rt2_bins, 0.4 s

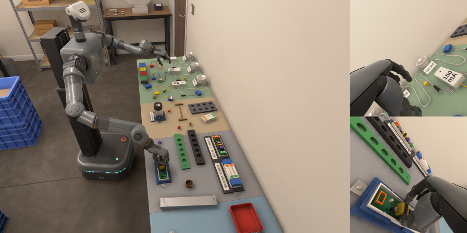R 615 -598 41, 7 -33 -94, 100 4 6, 11, tips 17 27 123, 25 63 124, 6 45 63, -14 42 57. L 544 348 153, 34 9 -94, -94 2 -34, 38, tips 17 -9 124, 27 -84 125, 6 -43 75, -13 -40 67. Base. Camera 733 -1358 1050, -5 75 -65, 100 7 0

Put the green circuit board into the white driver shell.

0 127 128 126 128 128 128 255 127 124 129 128 132 130 128 128 128 128 128 128 127 123 128 131 130 117 155 128 128 128 128 128 128 128 128 128 128 128 128 128 128 128
